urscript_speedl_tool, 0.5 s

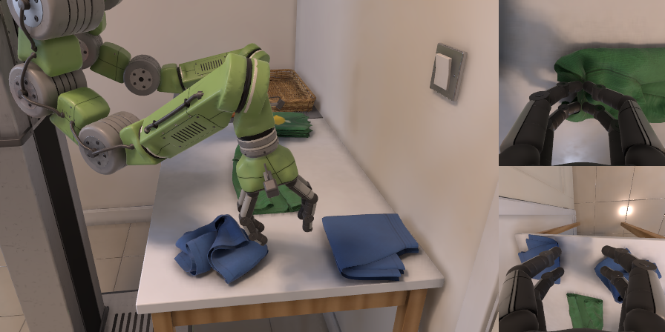R 50 410 588, 25 97 3, -96 25 -11, 60, tips 19 -38 147, 18 38 146, -18 38 147, -18 -38 147. L 10 520 1169, 1 100 -6, 11 -6 -99, 0, tips 18 8 143, 18 -7 143, -18 -8 143, -18 8 143. Base. Camera 1336, -1 45 89, 100 1 0

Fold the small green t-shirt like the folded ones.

speedl(in_tool([0.000, 0.000, 0.000, 0.00, 0.00, 0.00]), a=5) # right
rq_move(133) # right
set_thumb([0.000, 0.000, 0.000]) # right
set_index([0.000, 0.000, 0.000]) # right
set_middle([0.000, 0.000, 0.000]) # right
set_ring([0.000, 0.000, 0.000]) # right
speedl(in_tool([0.000, 0.037, -0.054, 0.03, -0.01, 0.00]), a=5) # left
rq_move(255) # left
set_thumb([0.000, 0.000, 0.000]) # left
set_index([0.000, 0.000, 0.000]) # left
set_middle([0.000, 0.000, 0.000]) # left
set_ring([0.000, 0.000, 0.000]) # left
set_base([0.000, 0.000, 0.000])
